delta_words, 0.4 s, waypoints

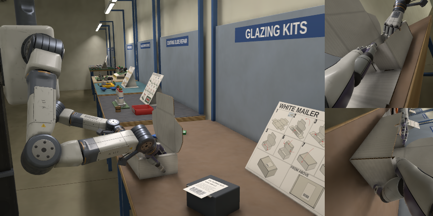R -13 452 1127, 56 81 19, -30 -1 95, 5, tips 15 41 121, 21 60 124, 4 61 124, -13 61 121, -28 62 110. L -139 474 1361, 34 81 -48, -65 58 50, 26, tips 49 -106 74, 26 -141 100, 4 -153 102, -18 -145 97, -40 -123 86. Base. Camera 480, -1 18 98, 100 3 0

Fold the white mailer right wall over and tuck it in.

R right 1 away 2 tipleft 1 open 13t500490501i500507501m500507501r500507500l500509500 L left 2 down 11 tipleft 2 open 3t504503502i501498497m500500500r497510510l500501501 B500500500
